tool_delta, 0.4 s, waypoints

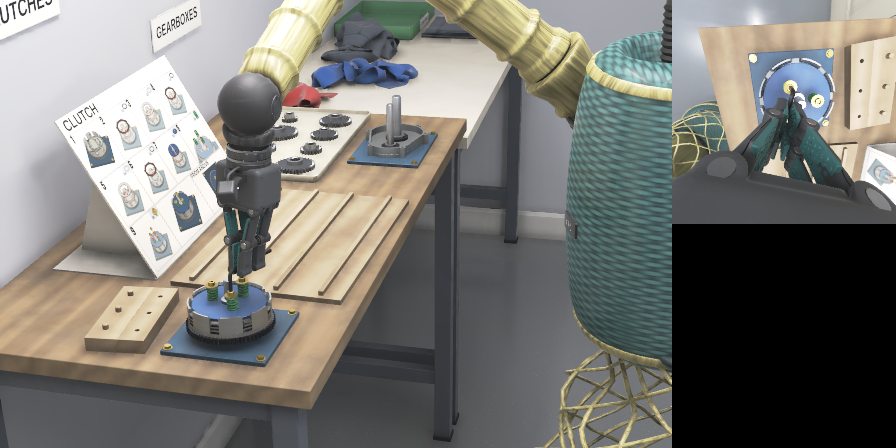R -151 674 1468, -8 100 -5, -80 -4 59, 4. Base. Camera 793, -1 39 92, 100 3 0

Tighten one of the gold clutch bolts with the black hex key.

R502485500498499542496 B500500500
